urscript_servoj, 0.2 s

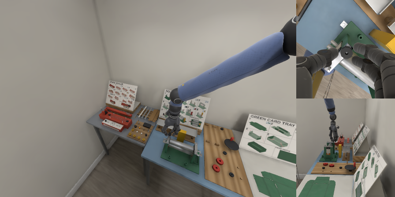R joints 117 2 -134 110 -42 13 -116, 647 84 176, -1 0 -100, 64 -77 -1, 28, tips 0 -26 176, 15 25 177, -15 24 178. Torso joints 793. Base. Camera 138 34 827, 75 35 -56, 42 -91 0
servoj([2.0466, 0.0288, -2.3303, 1.9195, -0.7328, 0.2264, -2.0315])
rq_move(208)
set_thumb([0.000, -0.026, 0.176])
set_index([0.015, 0.025, 0.177])
set_middle([-0.015, 0.024, 0.178])
set_torso([0.793])
set_base([0.000, 0.000, 0.0000])

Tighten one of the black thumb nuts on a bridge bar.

servoj([2.0301, 0.0436, -2.3065, 1.9169, -0.7646, 0.2193, -2.0428])
rq_move(221)
set_thumb([0.000, -0.021, 0.176])
set_index([0.015, 0.022, 0.177])
set_middle([-0.015, 0.020, 0.178])
set_base([0.000, 0.000, 0.0001])
